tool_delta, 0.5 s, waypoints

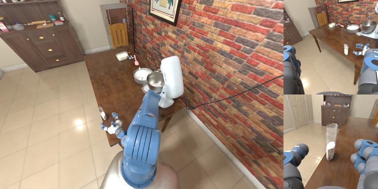R -245 702 343, -72 7 69, 69 0 73, 79, tips 0 -51 116, 15 50 118, -15 50 118. L -522 331 -10, 15 20 97, 98 12 -18, 115, tips 0 72 116, 15 -71 117, -15 -71 117. Camera 826, 0 76 65, 100 0 0

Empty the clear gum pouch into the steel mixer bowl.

R452502565501500501485t500507500i500492500m500492500 L500500500
